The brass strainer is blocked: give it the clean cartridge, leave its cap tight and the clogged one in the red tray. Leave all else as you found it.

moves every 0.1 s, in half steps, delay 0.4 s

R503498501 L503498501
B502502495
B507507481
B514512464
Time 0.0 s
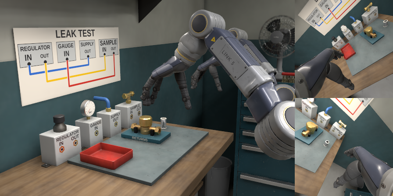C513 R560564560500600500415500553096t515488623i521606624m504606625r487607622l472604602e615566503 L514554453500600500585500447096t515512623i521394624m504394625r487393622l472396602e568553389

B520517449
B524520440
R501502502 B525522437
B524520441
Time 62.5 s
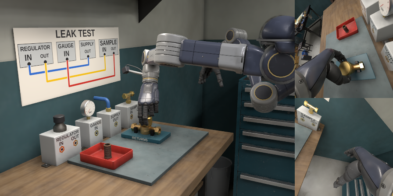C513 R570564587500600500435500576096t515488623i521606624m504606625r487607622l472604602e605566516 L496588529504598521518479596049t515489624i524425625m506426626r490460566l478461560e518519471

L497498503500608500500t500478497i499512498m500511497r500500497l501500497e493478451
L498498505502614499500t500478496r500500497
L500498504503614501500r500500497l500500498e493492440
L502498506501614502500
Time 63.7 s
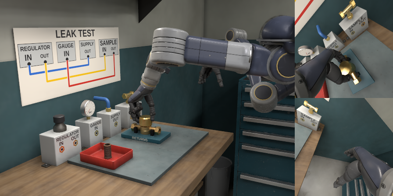C513 R570564587501600500435500576096t515488623i521606624m504606625r487607622l472604602e606566516 L496588530515598485573479434044t515486624i524426626m506427625r491460557l479460552e515518442

L507498497499600498500e498534531
L507498497500604500500e498530544
L509498496498608501500e500522558
L509498494498612501500e501508575
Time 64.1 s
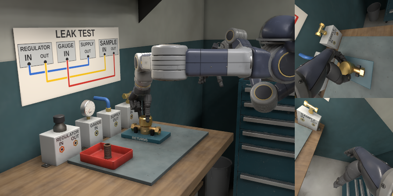C513 R570564587500600500435500576096t515488623i521606624m504606625r487607622l472604602e606566516 L496588531502598479511479403044t515486624i524426626m506427626r490458556l478459551e515527441

L506498493497614499500e507500579
L506498493498616501500e510496587
L505498491498616501500e513490585
L503500492498614501500e517486578
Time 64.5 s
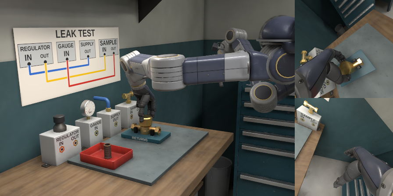C513 R570564587500600500435500576096t515488623i521606624m504606625r487607622l472604602e605566516 L497588531486598485438479424044t515485624i524426626m506427626r490457556l478458551e514532452

L501498493498596501500
L501498493498574501500t500482497i499511498m500510497
L502498495499548503500t500493499i500505499m500504499
L501498497499524503500t500501500i500499500m500499500
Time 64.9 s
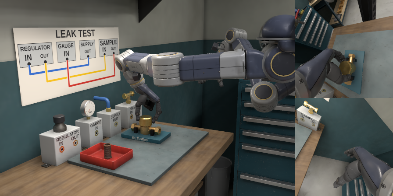C513 R570564587500600500435500576096t515488623i521606624m504606625r487607622l472604602e606566516 L497588530480598499403480488044t515485624i524426626m506426626r490457556l478458551e516531464

L502498499499500503500t500502500i500498500m500498500
L502498499501480502500t500502500i500497500m500497500e497496499
L503498501500454500500t501503500i500496500m500497500
L503498503500430500500t501507500i500490500m500489500r500500503l500501503
